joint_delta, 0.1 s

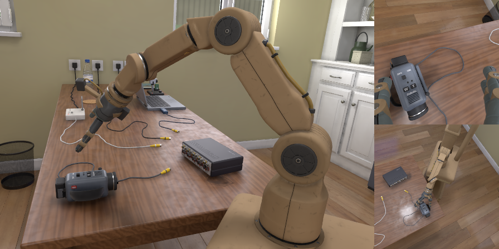R joints 5 30 90 4 22 42, 548 -26 168, 67 0 -74, 37 -86 34, 106, tips 0 -63 122, 10 62 123, -10 62 123. Torso joints 306. Camera 63 483 402, 38 -88 -30, -91 -41 6

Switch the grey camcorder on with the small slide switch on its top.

R500496494492512502500t500500500i500500500m500500500 T475
